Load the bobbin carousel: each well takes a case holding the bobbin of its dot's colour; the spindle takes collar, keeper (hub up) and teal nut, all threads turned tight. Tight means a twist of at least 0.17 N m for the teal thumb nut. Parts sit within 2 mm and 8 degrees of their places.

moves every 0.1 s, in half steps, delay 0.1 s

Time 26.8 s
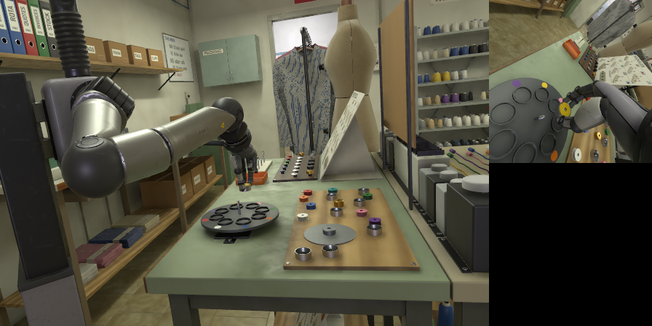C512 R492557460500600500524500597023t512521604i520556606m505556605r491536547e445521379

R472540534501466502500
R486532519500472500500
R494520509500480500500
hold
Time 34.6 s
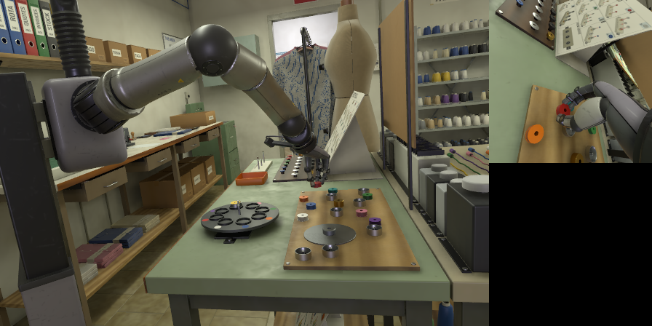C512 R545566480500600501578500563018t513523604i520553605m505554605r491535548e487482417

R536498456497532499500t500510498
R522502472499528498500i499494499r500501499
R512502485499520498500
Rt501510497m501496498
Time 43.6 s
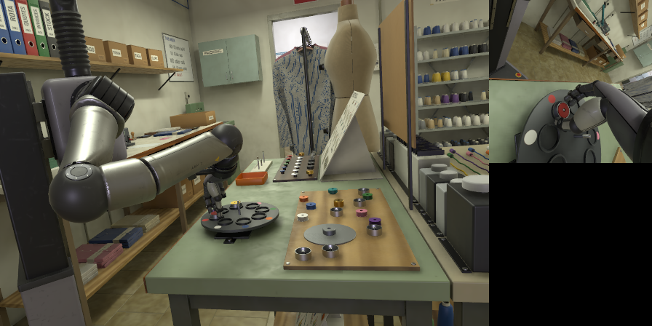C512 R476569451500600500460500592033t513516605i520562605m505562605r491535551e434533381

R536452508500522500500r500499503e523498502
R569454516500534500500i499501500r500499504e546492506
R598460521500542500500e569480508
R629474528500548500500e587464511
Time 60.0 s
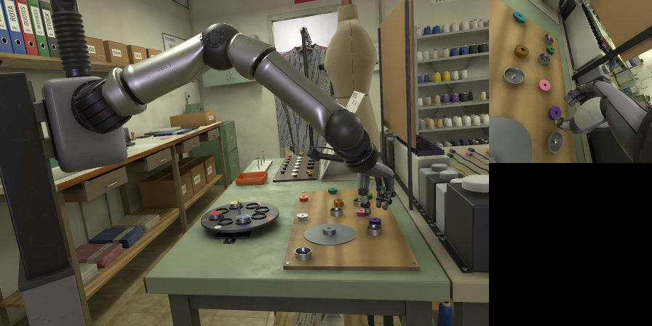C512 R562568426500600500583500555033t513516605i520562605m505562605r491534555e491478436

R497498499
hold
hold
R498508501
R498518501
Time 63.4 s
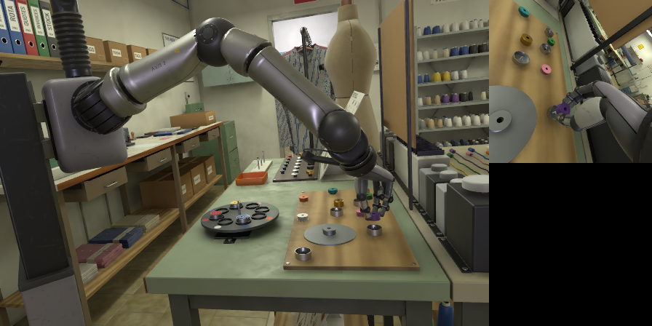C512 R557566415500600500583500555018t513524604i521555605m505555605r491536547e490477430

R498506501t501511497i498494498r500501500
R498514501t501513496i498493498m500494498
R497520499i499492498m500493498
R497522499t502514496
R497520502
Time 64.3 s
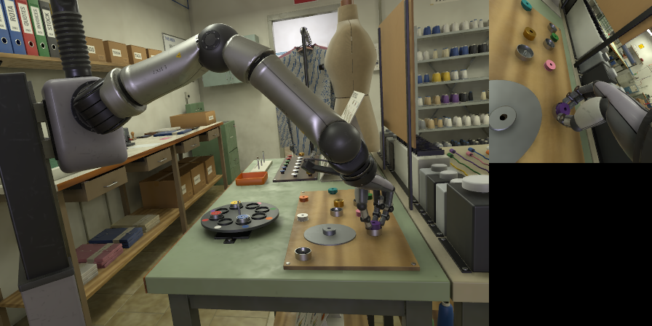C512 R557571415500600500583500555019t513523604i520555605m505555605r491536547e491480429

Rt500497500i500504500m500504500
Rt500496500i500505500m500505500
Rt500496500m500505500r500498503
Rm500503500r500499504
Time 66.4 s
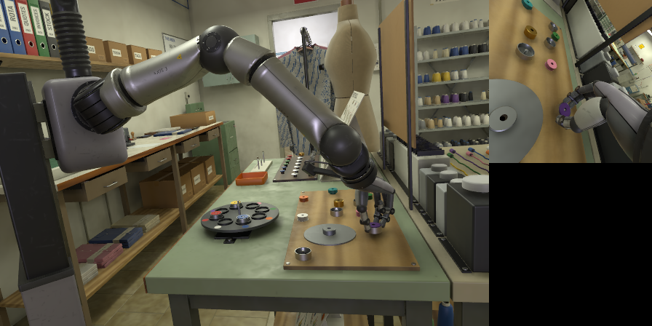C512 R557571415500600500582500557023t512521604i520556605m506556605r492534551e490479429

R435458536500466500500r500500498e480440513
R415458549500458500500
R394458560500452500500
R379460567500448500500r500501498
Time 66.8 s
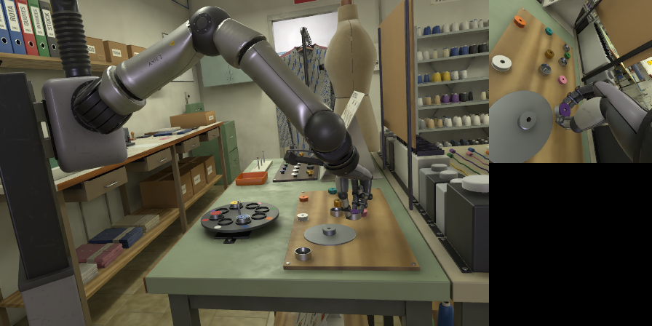C512 R545565422500600500569500573023t512521604i520556605m506556605r492534549e486468431

R369462573500444500500e455424522
R366466576501442502500e453430527
R364470577501440502500e454438529
R364474577501438502500r500501499e454442529
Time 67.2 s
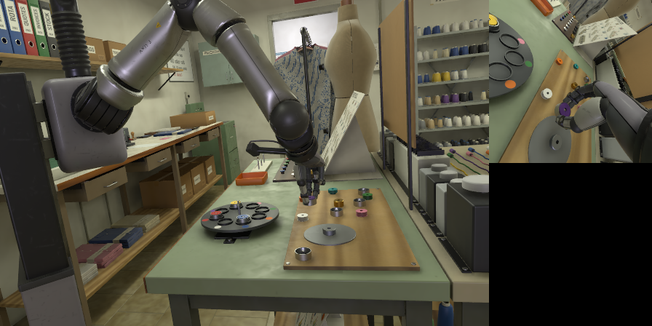C512 R526560433501600500546500589023t512521604i520556605m506556605r492535547e480458433

R364478577500436500500e455448531
R362482578501436502500e456454532
R362490578499436503500e459460533
R364498577499438503500e465468531
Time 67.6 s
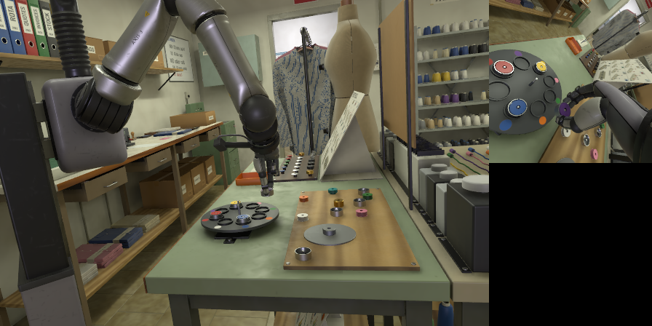C512 R502556447501600500508500600023t512521604i520556605m506556605r492536546e471448439

R374508570500440500500e478480528
R388518562501442502500
R412530548501446502500
R435538536501450502500e523520502
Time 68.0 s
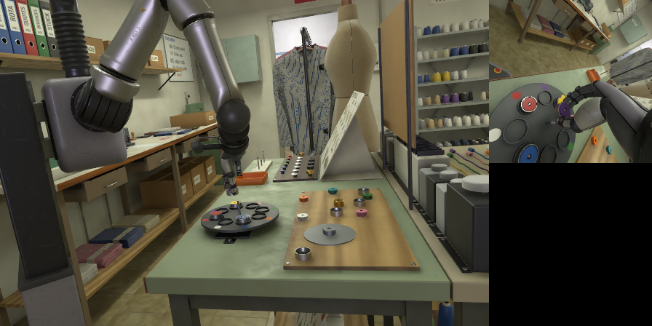C512 R483559458500600500475500597023t512521604i520556605m506556605r492536546e469445443

R462536522501456502500e529524489
R479528511500462500500e525524484
R492516505500474500500e518516487
R495508503
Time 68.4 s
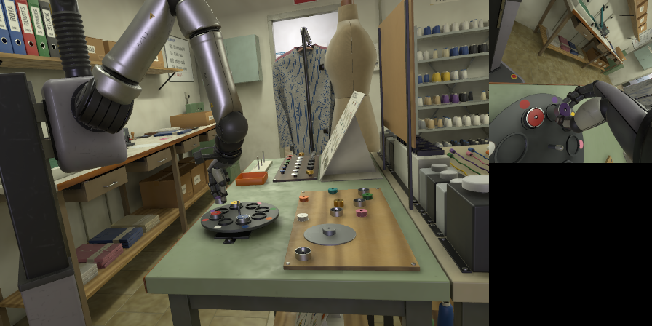C512 R479564461500600500454500589023t512521604i520556605m506556605r492536546e473449441

R497502502
hold
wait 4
R501500502
hold
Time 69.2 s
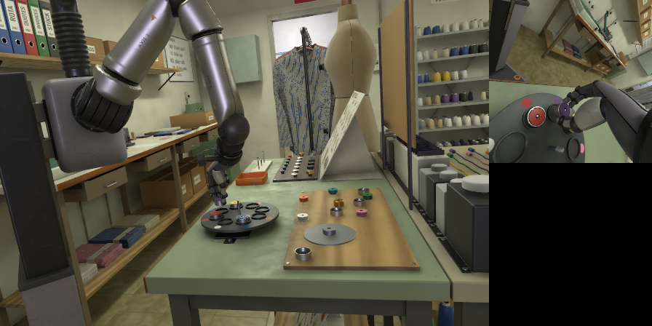C512 R478564461500600500452500588023t512521604i520556605m506556605r492536546e473450441

hold
hold
hold
R497506502
R495514503e513512483
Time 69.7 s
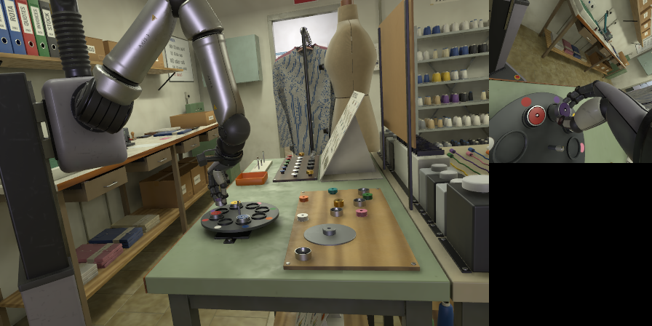C512 R479565461500600500452500588023t512521604i520556605m506556605r492536546e474450441

R496520505e517518475
R498522504e517520470
R498518501e513518473
R498514501t501510498i499495499m500496499e509514477
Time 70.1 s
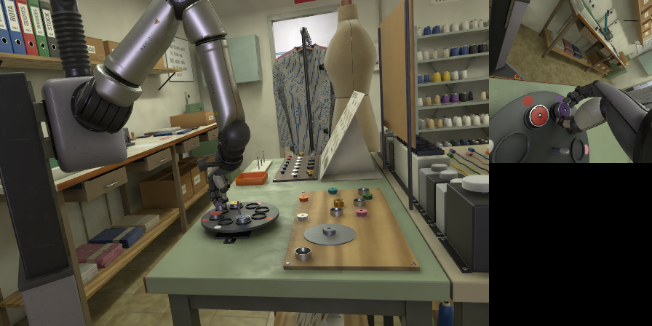C512 R478568461500600500452500588023t512521604i520556605m506556605r492536546e476453437

Rt500504500i500498500m500498500e506508484
Rt500499500i500501500m500501500
Rt500498500i500502500m500502500
Rt500497500i500503500m500504500
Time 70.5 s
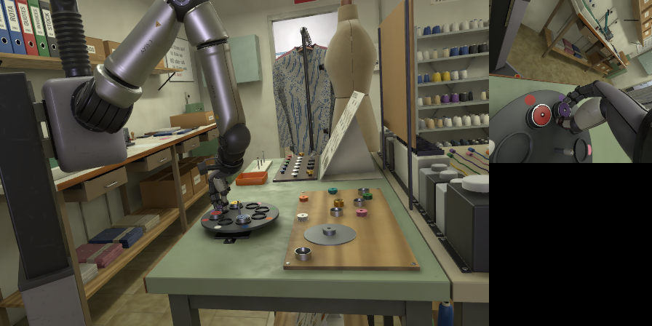C512 R478569461500600500452500588026t512518605i520557605m506558605r492536546e477454435

Rt500496500i500504500m500504500
Rt500498500i500504500m500504500
Rr500499504
hold
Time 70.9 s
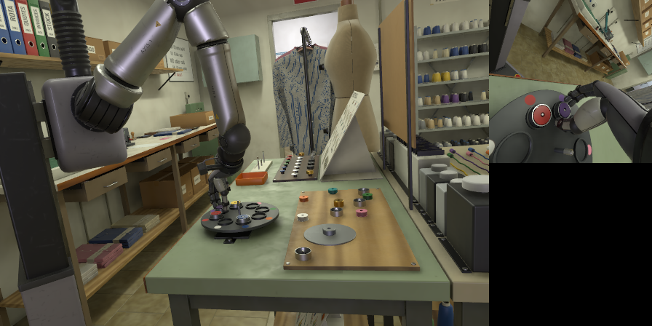C512 R478569461500600500452500588033t512516605i520562606m506562605r492535547e477454435

Rr500499504
R498498501r500499505
R498488501
R501476502r500499504e481482493
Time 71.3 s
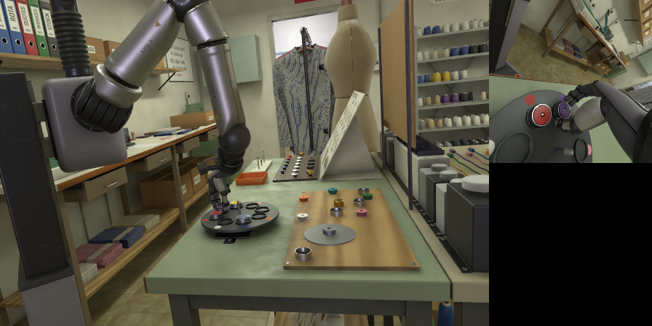C512 R478569461500600500452500588034t512516605i520562606m506562605r492534553e477454435

R510458505500510500500r500500502e468470487
R523446509500520500500
R552444519500532500500
R585454529500538500500
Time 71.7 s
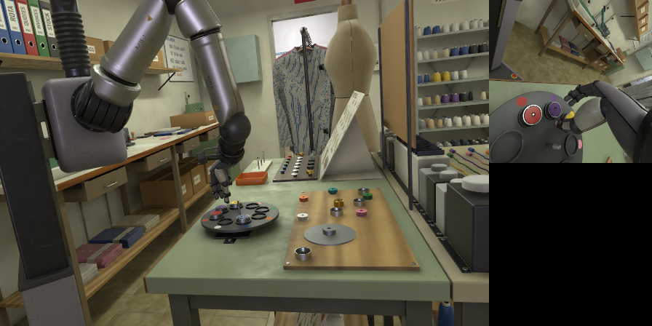C512 R482562462500600500460500592034t512516605i520562606m506562605r492534555e471448434

R617472539500544500500e507504526
R638490545500548500500e529524534
R649506548500550500500e544540536
R650518550500552500500e551552536
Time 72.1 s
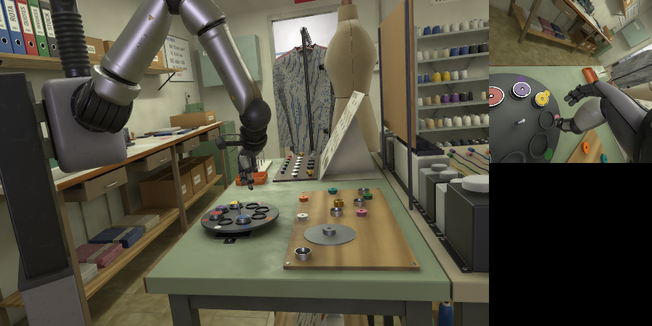C512 R500558467500600500482500598034t512516605i520562606m506562605r492534555e472449437

R639528544499552498500e551556532
R623532541501552497500e546556528
R601534533501550497500
R578532526501546497500
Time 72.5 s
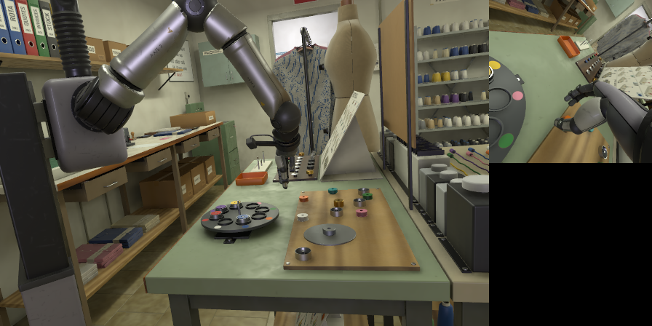C512 R525563475499600500514500599034t512516605i520562606m506562605r492534555e482459444

R554526518501542497500
R535518511501536497500
R518510505500524500500
hold
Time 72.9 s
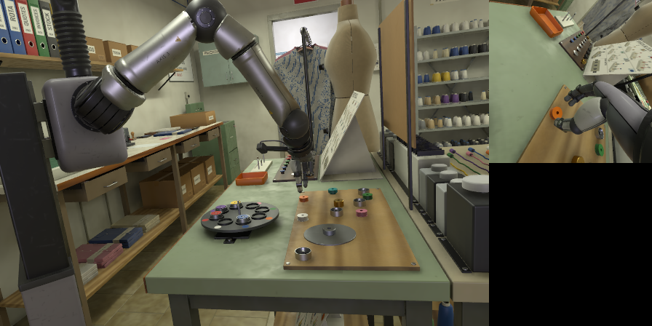C512 R532567477500600500535500594034t512516605i520562606m506562605r492534555e485463445

hold
hold
hold
R498510501
R498520501
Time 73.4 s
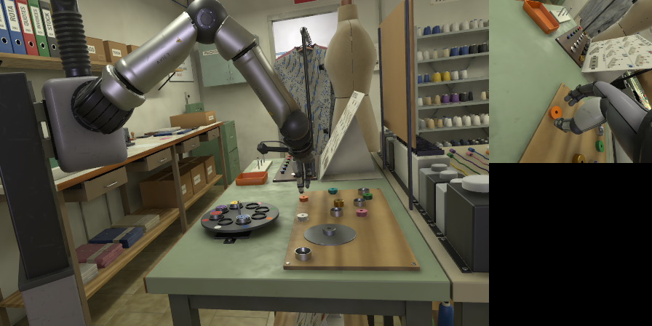C512 R533567477499600500536500593034t512516605i520562606m506562605r492534555e485464445

R498526501
R498526501
R498524501
R498518501
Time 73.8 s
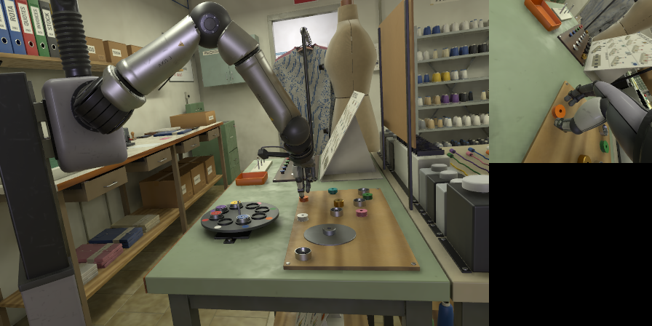C512 R533572477499600500536500593034t512516605i520562606m506562605r492534555e487467444

hold
hold
R498500501
Rt501505500i500495500m500495500
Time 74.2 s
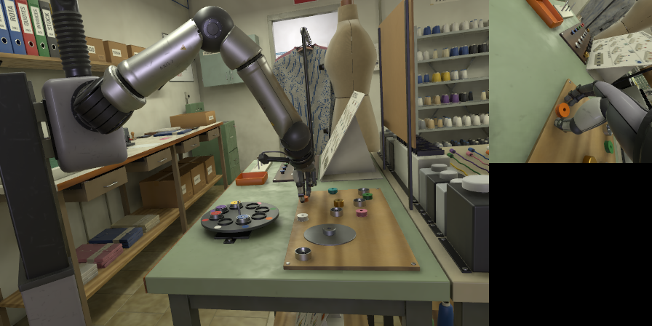C512 R533574477499600500536500593034t512516605i520562606m506562605r492534555e487469443

Rt501509500i500491500m500491500
Rt501506499i500497499m500497499r500500499
Rt500502500i500497500m500497500r500500501
Rt500501500i500498500r500500501
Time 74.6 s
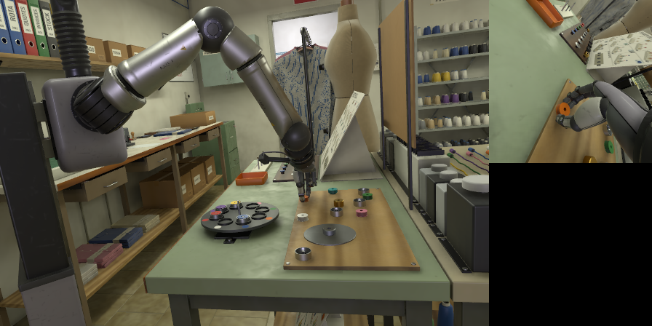C512 R533574477499600500536500593022t513522604i520557605m506557605r492534555e488469443

Rt500505499i500495499m499496499r500500499
R497496502t500508498i499495499m499496498r500500497
R498488501t500505499i500498499m500498499
R499476498t501506499i499497500m500497500r500500498
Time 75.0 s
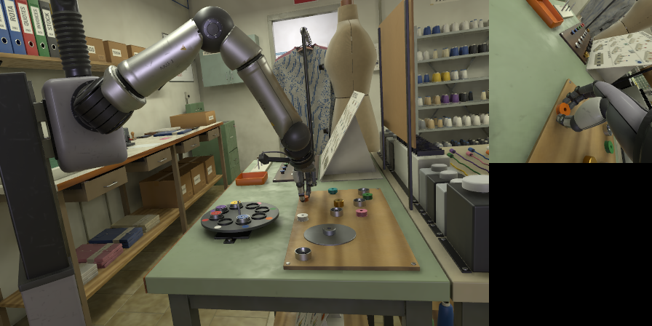C512 R533574477499600500536500593019t513523604i520555605m505554605r492534554e488469443

R506466480t501507498i499496499r500500498e488478503
R515460457i499495499m500497499r500500498e488478496
R532462428t501508498i500494498m500496498r500500498e491486486
R542468405r500500498e498498475
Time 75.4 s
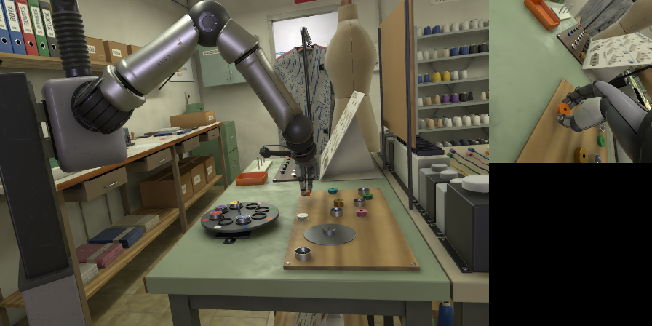C512 R534569473500600500536500593018t513523604i520555605m505554605r492534551e486466443

R548476392m500497499r500500498e506512468
R548484389t501509498i499495499r500500498e510520463
R541494401499500498500r500501498e514528465
R535502417t501510498m500496499
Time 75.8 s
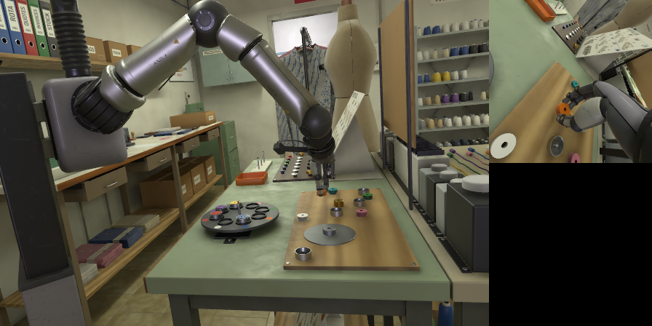C512 R543565454500600500536500593018t513523604i520554605m505554605r492534549e487468437

R524506440i499494499r500501499
R516506462r500501499
R506506480
R502502492
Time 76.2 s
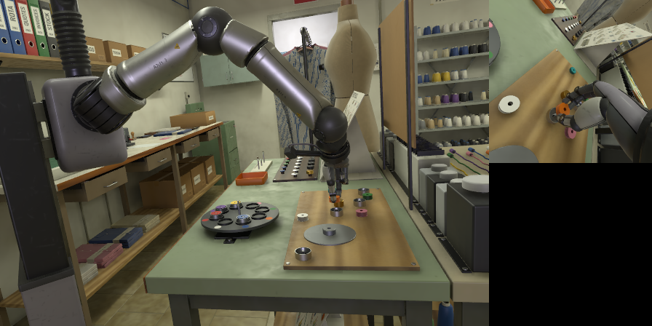C512 R546566446500600500536500593018t513523604i521554606m505554605r492536547e488471434

hold
hold
hold
R498506501t501512497i498493498m500495498
R498514501
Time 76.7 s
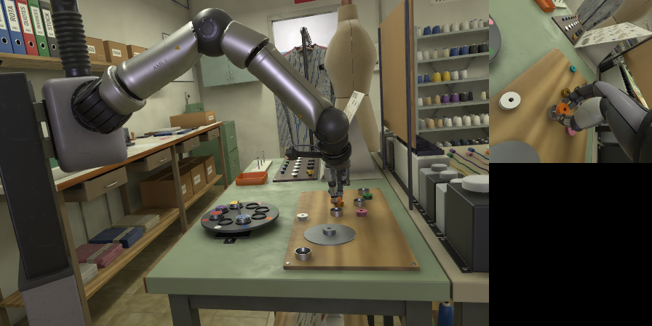C512 R547567445500600500536500593018t513523604i520554606m505554605r492536547e488472434

R498522501
R498522501t501513496
R499518503
R499514503t501509497i499494498m500496498
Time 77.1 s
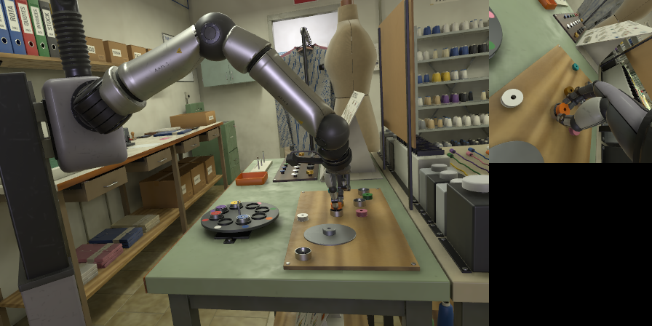C512 R547570445500600500536500593018t513524604i520554606m505554605r492536547e489474433

Rt500503499i500498499m500499499
Rt500499500i500501500m500501500
Rt500498500i500502500m500502500
Rt500497500i500504500m500504500
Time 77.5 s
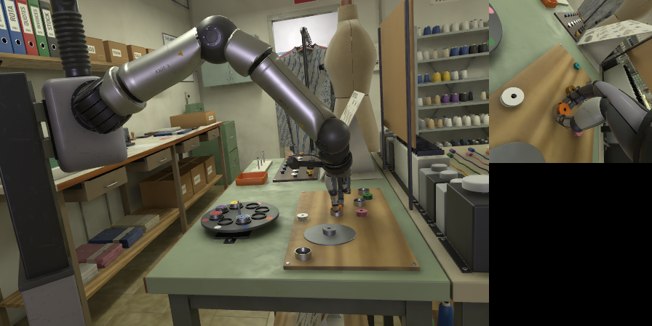C512 R547571445500600500536500593020t513522604i520555606m505554605r492536547e490475433

Rt500496500i500504500m500505500
Rt500496500i500506500m500507501r500499504
Ri500504500m500504501r500498505
Rm500502500r500498505
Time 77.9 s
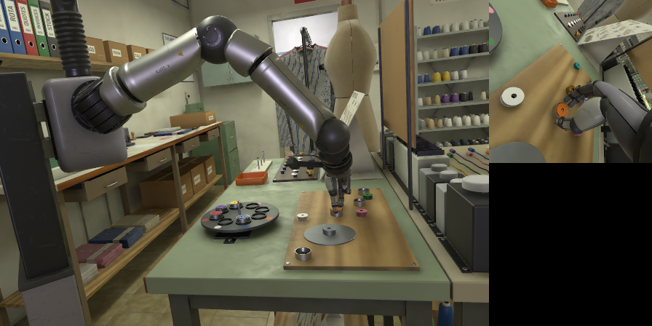C512 R547572445500600500536500593031t512518604i520562606m505561605r492534550e490475433

Rr500499504
Rt500497500i500502500m500503500r500500503
R497502502
R497508502
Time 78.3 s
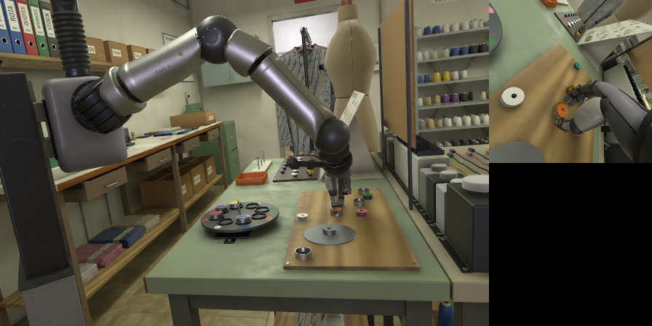C512 R547572446500600500536500593036t512515604i520563606m505563605r492534555e490475433

R497510502r500500501
R498510501t500505500i500495500m500495500
Ri500494500
Ri500494500m500495500
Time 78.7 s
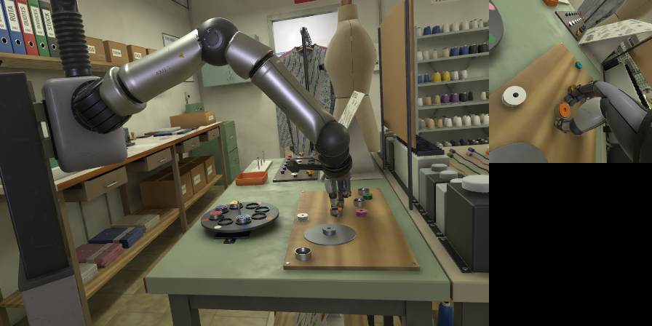C512 R547574446500600500536500593030t512518604i520560606m505561605r492534555e490477433

Rt500504500i500494500m500495500
Rm500495500
Rt501502500i500497499m500499499
Rt501508498i499496498m500498498r500500498
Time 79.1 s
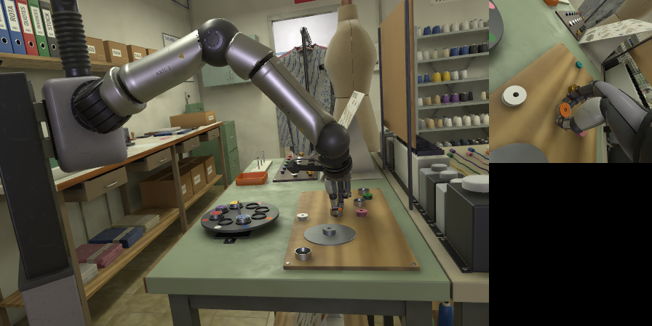C512 R547574446500600500536500593025t512519605i520557606m505557606r492534555e490477433

Rt501514497i499494498m500496498
R497496499t501514496i499493498m500495498r500500497
R497486499i499492498m500494498
R494476502t501513497i499491498r500500498
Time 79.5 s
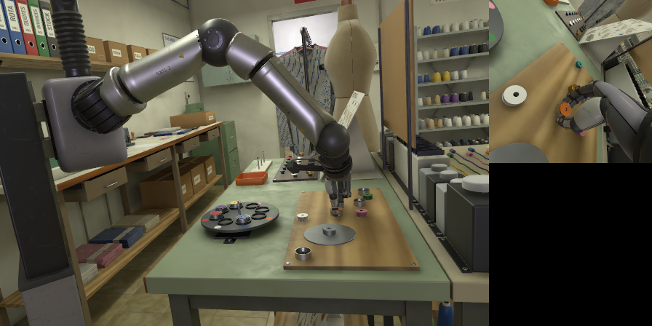C512 R547573445500600500536500593023t512521604i520557605m505557605r492534553e490476433

R478464502r500500498
R455458500500498500500r500500498e477448498
R425458498500496500500e465432489
R399460498i498492498r500500498e455424481
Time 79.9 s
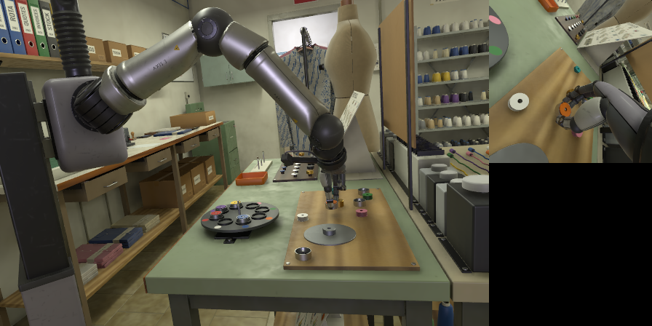C512 R541567445500600500536500593023t512521604i521556605m505556605r492534550e487469432

R375466496500494500500e443420470
R358472495501494502500
R356482497501492502500r500501498
R367492499
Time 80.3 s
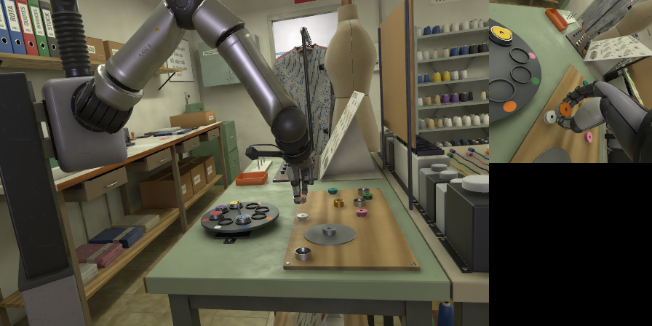C512 R523563445501600500533500594023t512521604i520556605m505556605r492534549e479459428

R388500500499494503500
R410506500499494503500e470484472
R436510500498494501500m500495499r500501500e484494482
R458510501500494500500
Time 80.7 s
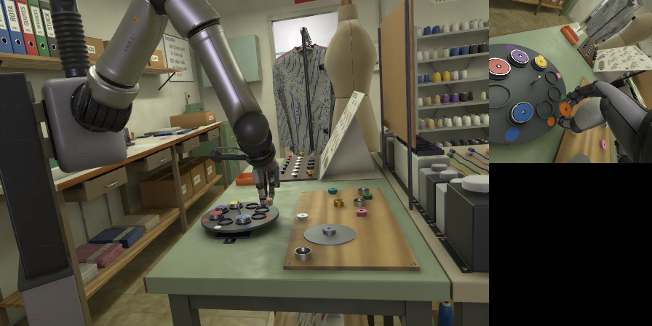C512 R504563445500600500530500595023t512521604i520556605m505556605r492535547e470452420

R477508501
hold
hold
hold
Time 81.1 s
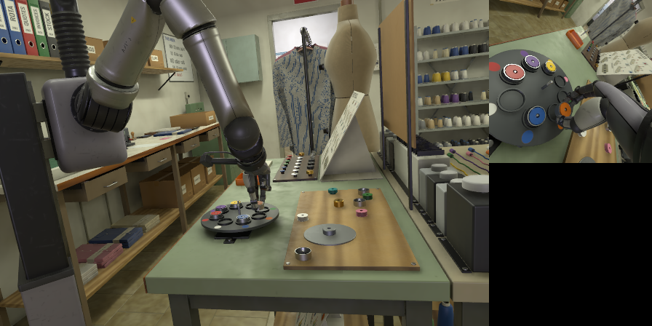C512 R501565444500600500528500596023t512521604i520556605m506556605r492536547e470452419

R499506503
R499514503
R499520503
R499522503
R498520501
